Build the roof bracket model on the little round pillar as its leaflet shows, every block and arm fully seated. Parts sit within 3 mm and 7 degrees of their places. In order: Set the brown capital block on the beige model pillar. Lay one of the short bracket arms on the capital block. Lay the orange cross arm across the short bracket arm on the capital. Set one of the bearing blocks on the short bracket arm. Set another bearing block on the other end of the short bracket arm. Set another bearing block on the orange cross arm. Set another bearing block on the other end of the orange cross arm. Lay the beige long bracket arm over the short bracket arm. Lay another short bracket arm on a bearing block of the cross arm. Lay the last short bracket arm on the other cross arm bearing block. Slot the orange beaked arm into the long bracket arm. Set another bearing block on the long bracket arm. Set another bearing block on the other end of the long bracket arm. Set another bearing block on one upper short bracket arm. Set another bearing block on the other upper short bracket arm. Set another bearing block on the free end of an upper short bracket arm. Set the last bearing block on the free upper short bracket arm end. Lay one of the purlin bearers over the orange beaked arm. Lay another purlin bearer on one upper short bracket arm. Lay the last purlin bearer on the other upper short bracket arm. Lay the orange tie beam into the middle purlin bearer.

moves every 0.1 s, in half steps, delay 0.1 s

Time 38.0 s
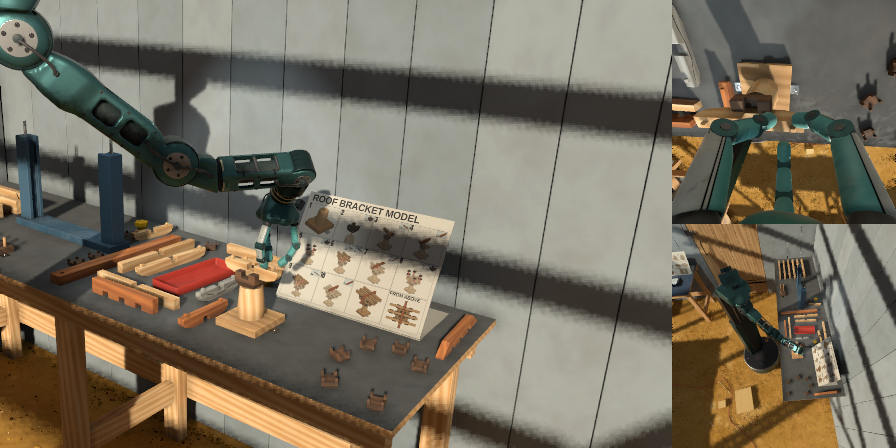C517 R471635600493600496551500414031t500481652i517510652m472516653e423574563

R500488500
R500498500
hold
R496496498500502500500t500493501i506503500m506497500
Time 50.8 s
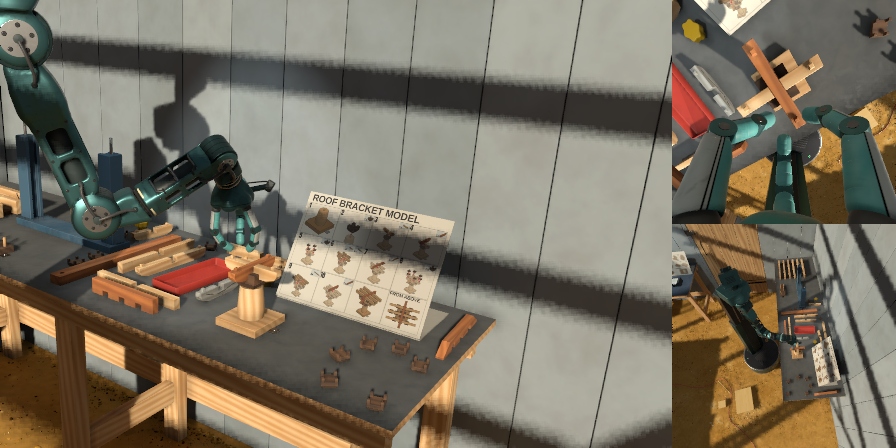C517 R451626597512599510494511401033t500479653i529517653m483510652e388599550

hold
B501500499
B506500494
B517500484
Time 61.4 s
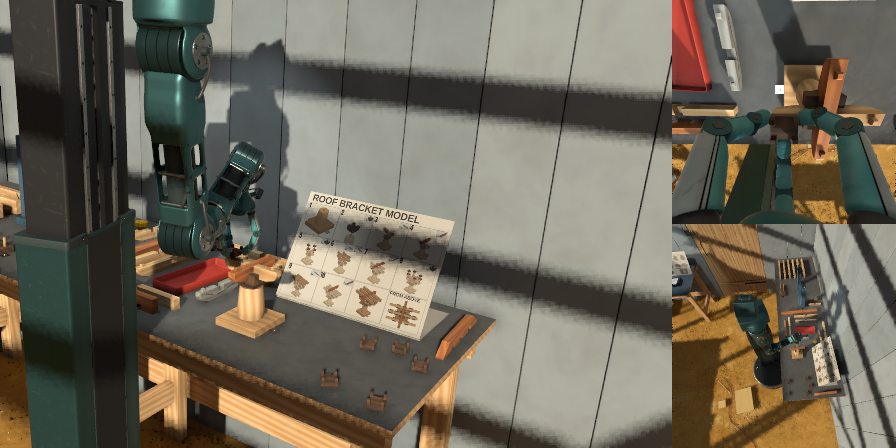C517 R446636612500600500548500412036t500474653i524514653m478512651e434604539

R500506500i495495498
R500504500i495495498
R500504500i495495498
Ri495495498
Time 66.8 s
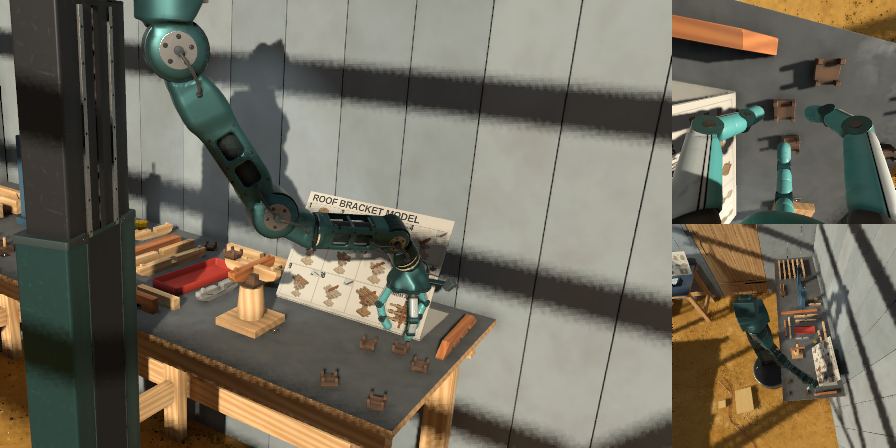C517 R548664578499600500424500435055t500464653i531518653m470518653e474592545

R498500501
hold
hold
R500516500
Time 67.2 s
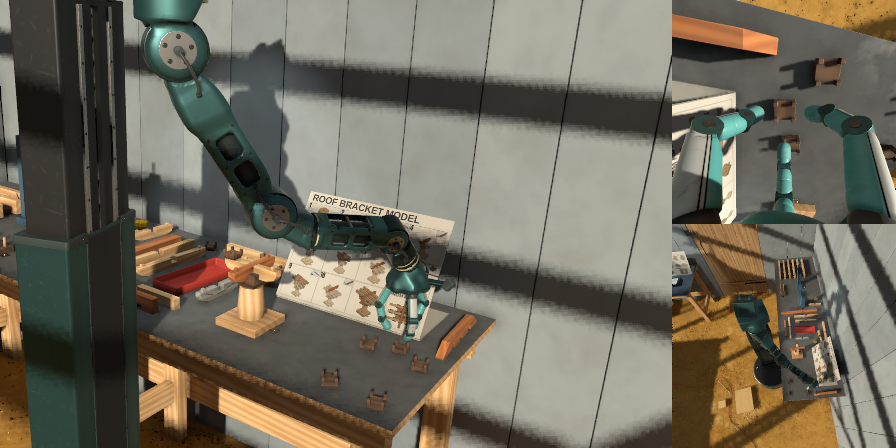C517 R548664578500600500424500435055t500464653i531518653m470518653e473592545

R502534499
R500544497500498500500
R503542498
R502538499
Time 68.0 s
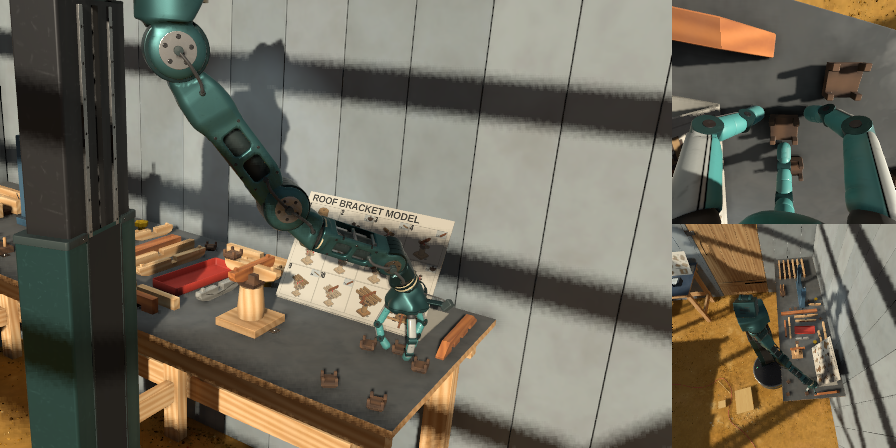C517 R548676578500600500424500435055t500464653i531518653m470518653e479588547

hold
Rt500504500i497498500m503498500
Rt500506500i495497500m505497500
Rt500506500i495497500
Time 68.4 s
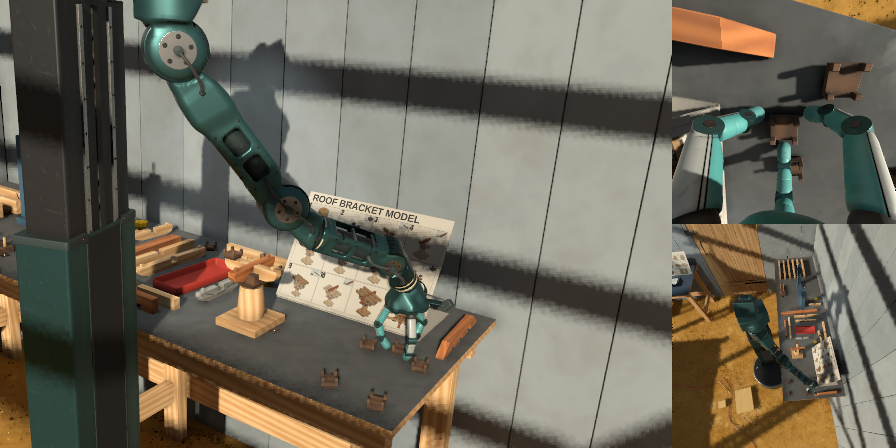C517 R548676578500600500424500435051t500466653i530517653m471517653e479588547

Rt500506500i494497500m505497500
Rt500506500i494497500m505497500
Rt500506500i495497500m505497500
Rt500501499i499499499m505497499
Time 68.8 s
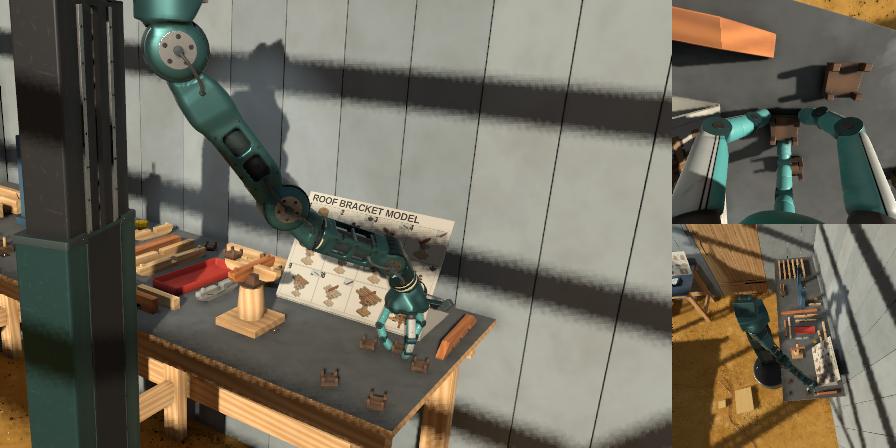C517 R548676578500600500424500435038t500473653i524514653m476514653e479588547

Rt500504498i494497497m504498498
Rt500507497i491495496m506496497
Rm504498498
hold
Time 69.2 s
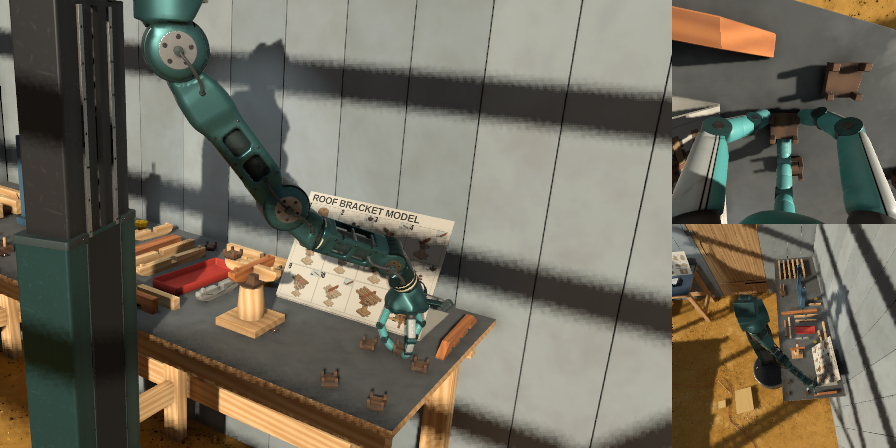C517 R548676578500600500424500435035t500474653i524514653m480512652e479588547

Rt500506498
R500496500i493495497
R500474500
R500448500
R500434500i493495497m502499499
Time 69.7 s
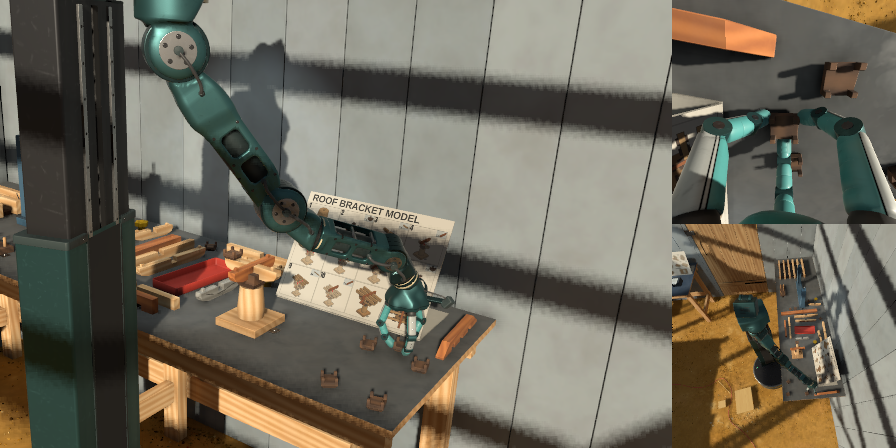C517 R548672578500600500424500435035t500474653i523514652m480512652e478589546

R499436498i493494498
R499460498i493494498
R500484500i493494497
Ri493494497
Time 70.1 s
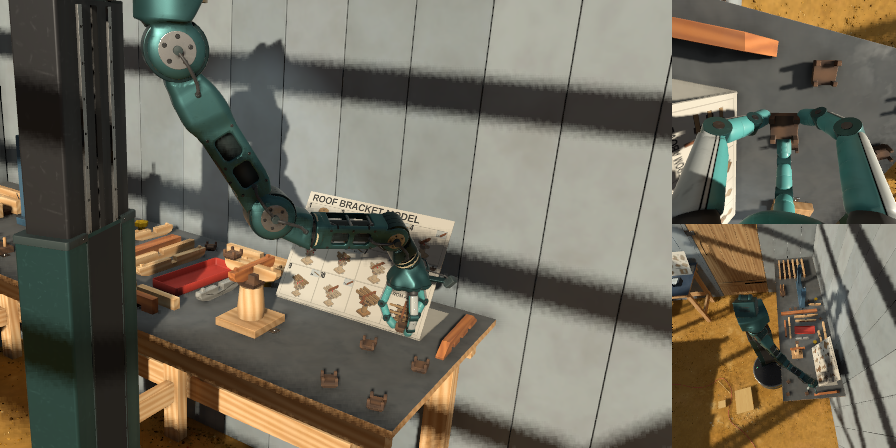C517 R548662577500600500424501435035t500474653i523514653m479512651e473592545

Ri493494497
R500494500500498500500i494494497
R496466501500486500500i494494497
R487434503500474500500i494494497
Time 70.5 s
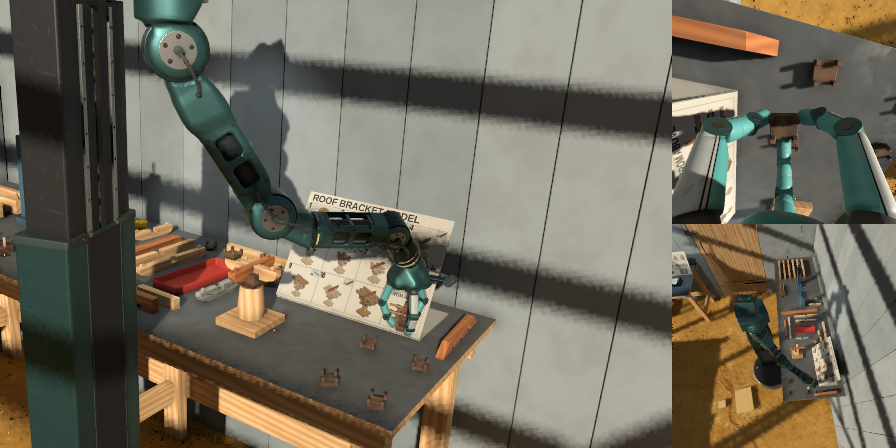C517 R548661578500600500425500434035t500474653i523513653m479512651e473592545

R474414505500466500500i494493497
R459412509500462500500i494493497
R444420513498462501500i494493497m501499500
R434426517498462501500i494493497m501499500
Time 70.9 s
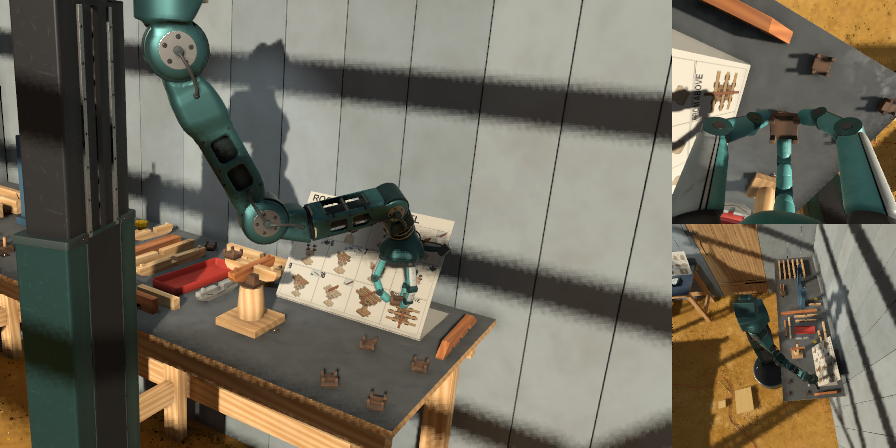C517 R542644579501600500443501418035t500474653i523513653m479512651e470594543

R425436518500462503500i494493497
R419444521500460503500i494493497
R415454521500460503500i494493497
R411458522500462503500i494493497
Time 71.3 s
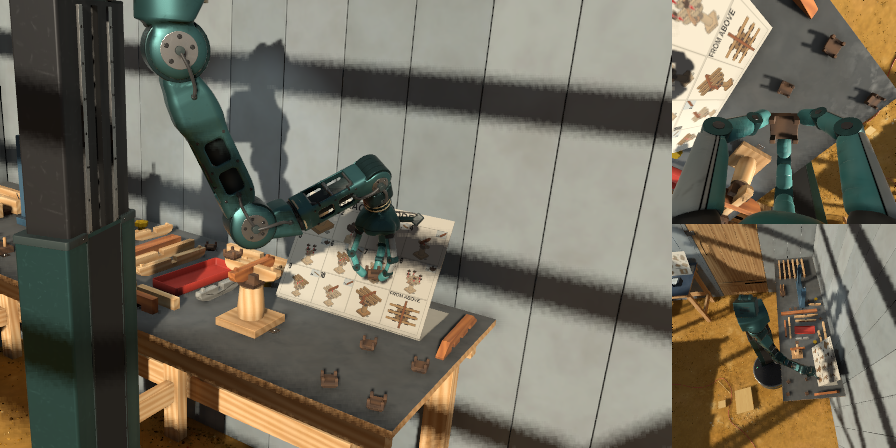C517 R527632583501600500467500406035t500474653i523513653m479512652e464597543

R408462522500462503500i494493497
R406466523500462503500i494493497
R405472524500462503500i494493497
R405474524500462503500i494493497
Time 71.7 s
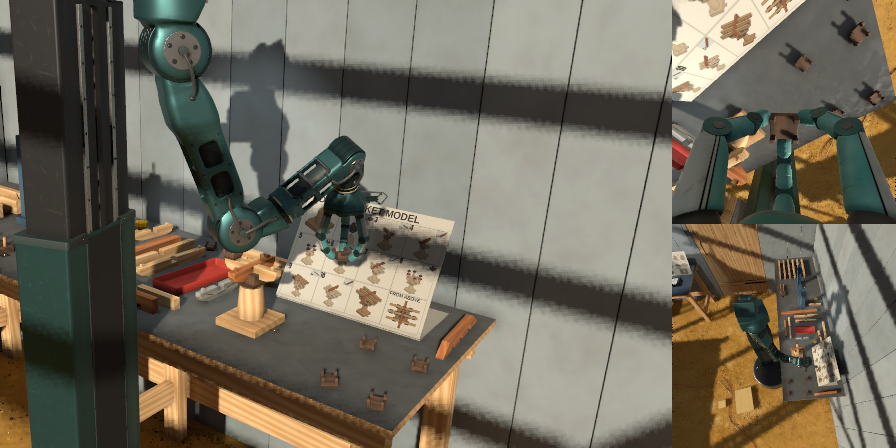C517 R508624587501600500493500400035t500474653i523513653m479512652e457599543

R403478523500462503500i494493497
R403482523500462500500i494493497
R402490524500462500500i494493497
R403502523500462503500i494493497
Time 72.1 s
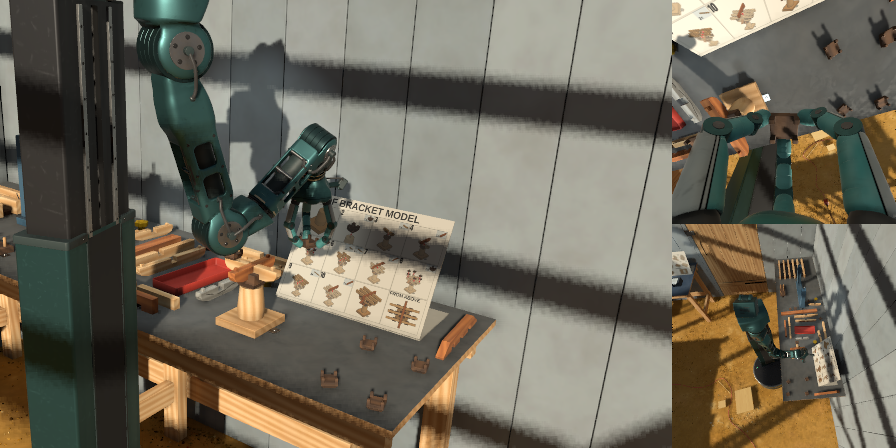C517 R489620592501600500520500402035t500474653i523513653m479512652e450601543

R412526521500462503500i494493497
R430550517500464503500i494493497
R459564509501474502500i494493497
R484564505501484502500i494493497
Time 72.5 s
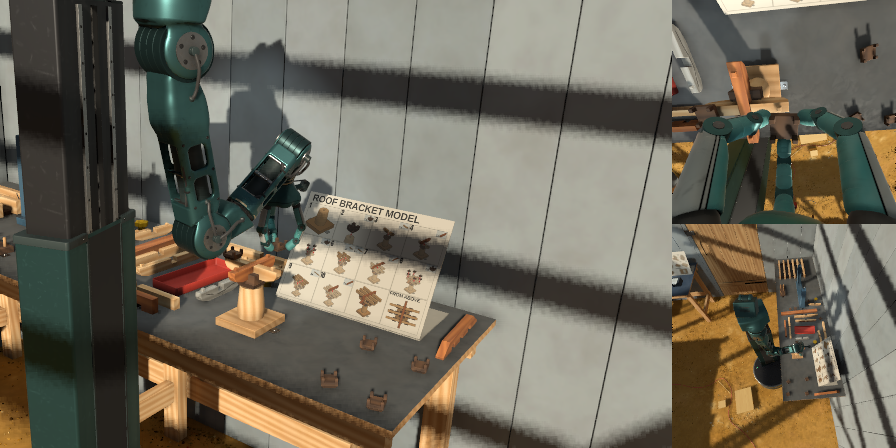C517 R472626596501600500544499410035t500474653i523513653m479512652e441603541

R497540500i494493497
R500516500i494493497
Ri494493497
Ri494493497
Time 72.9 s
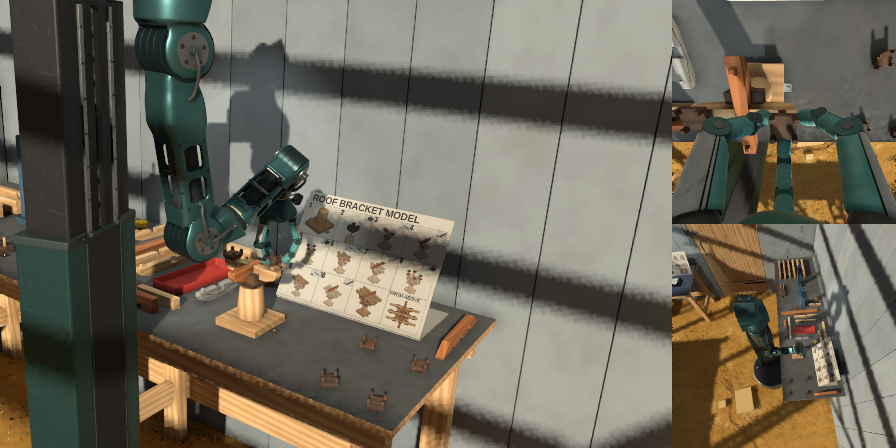C517 R471633596500600500548500412035t500474653i523513653m479512652e438604538

Ri494493497m501498499
R500504500i494493497m501498499
R503508500t500507498i494493498m501498500
R502510499i494493497m500498500
R500510500i494493497m501498500
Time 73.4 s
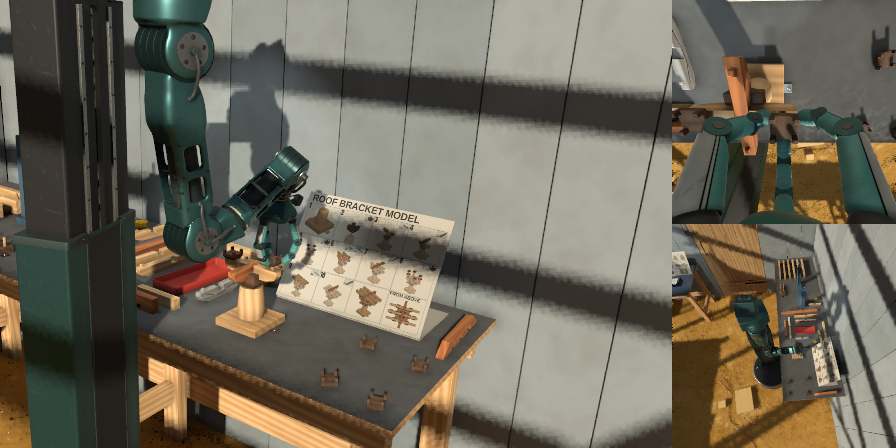C517 R471634596500600500548500412035t500474653i523513653m479512652e438604538

R500510500i494493497m501498500
R500508500i494493497m501498499
R500506500i494493497m501498499
R500504500i494493497m501498499
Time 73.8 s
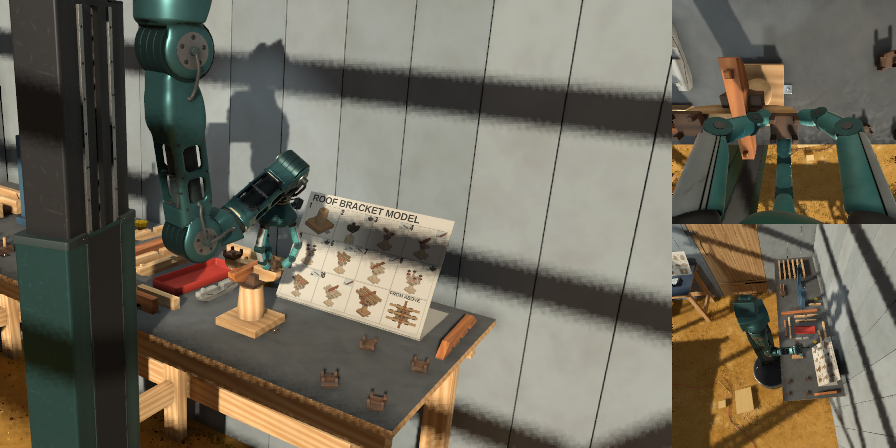C517 R472636596500600500548500412035t500474653i523514653m479512652e437604537

R500504500i494493497m501498499
R500504500i494493497m500498499
Ri494493497m500498500
Ri494493497m500498500
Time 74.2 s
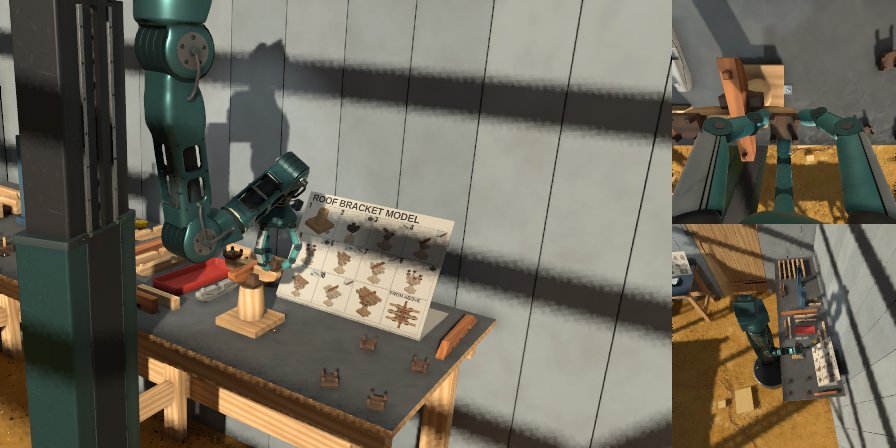C517 R472637596500600500548500412035t500474653i523514653m479512652e437604537

Ri494493497m501498500
Ri494493497m501498499
Rt500505498i495495498m501499500
Rt500502499i498498499m500499500
Rt500499500i501500500m499500500
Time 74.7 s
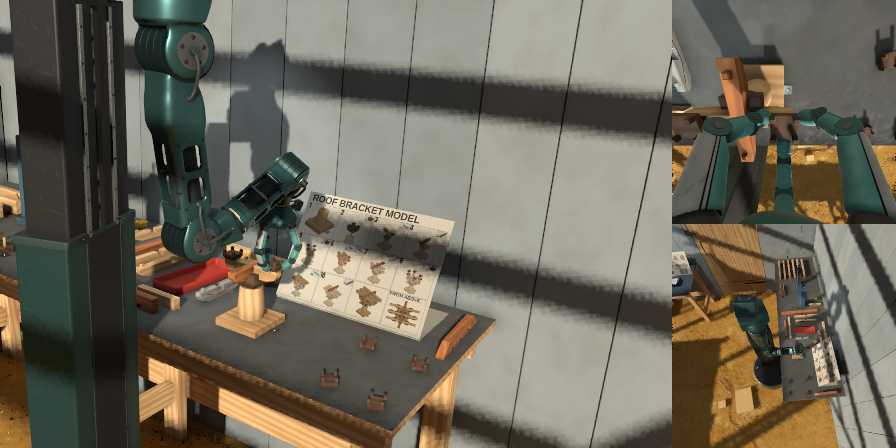C517 R472637596500600500548500412035t500474653i524514653m479512652e437604537

Rt500499500i501501500m499501500
Rt500498500i502501500m498501500
Rt500498500i502501500m497502500
Rt500494500i504503500m494503500
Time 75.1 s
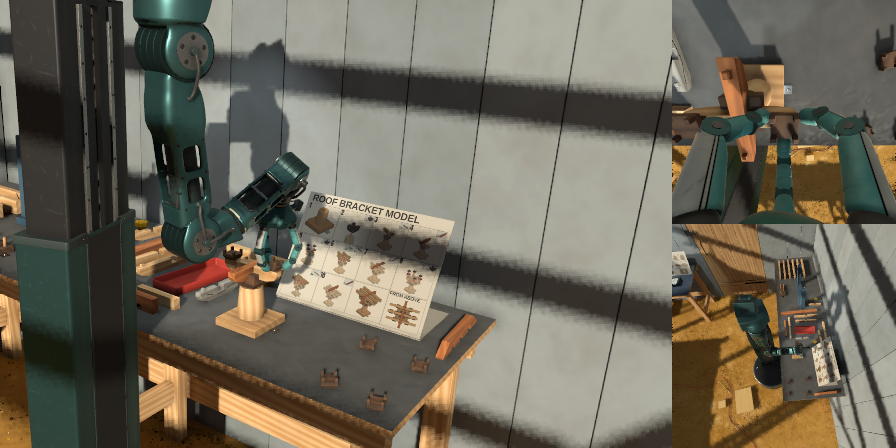C517 R471637596500600500548500412039t500472653i525515653m478513652e437604537

Rt500493499i505503499m492504500
hold
Rt500497500
R500496500i501501500
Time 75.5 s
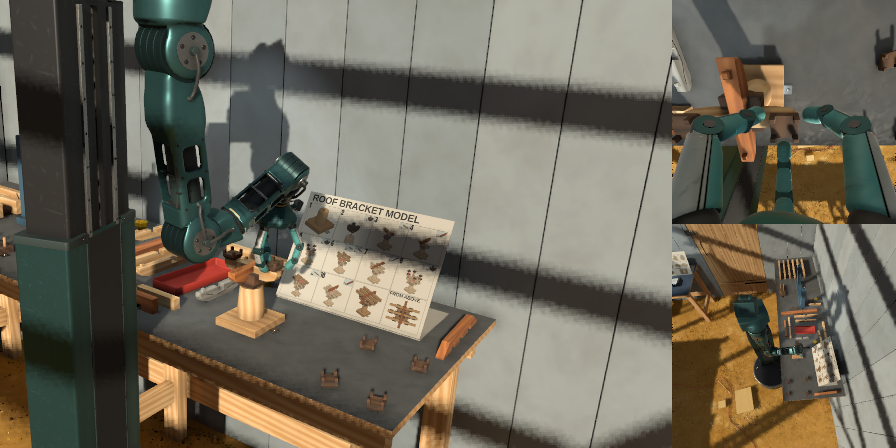C517 R472637596500600500548500412052t500465652i530517652m471517652e437604537

R500478500
R500458500
R500448500
R500448500
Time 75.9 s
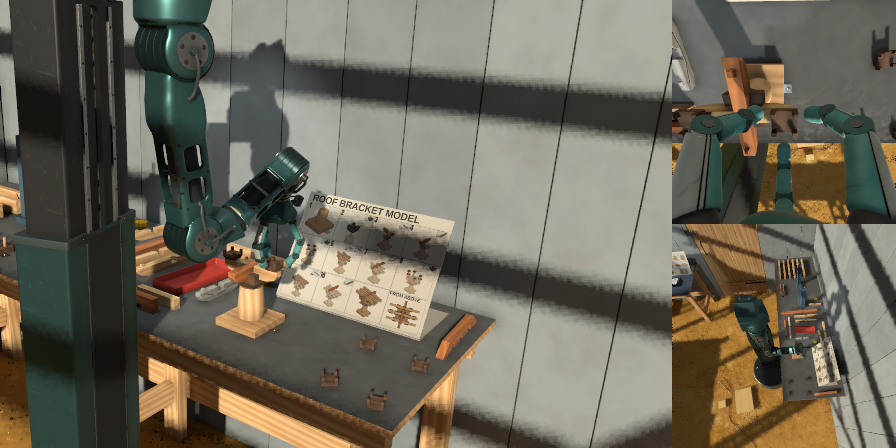C517 R471633596500600500548500412055t500464653i531518652m470518652e438604538

R500466500
hold
hold
hold
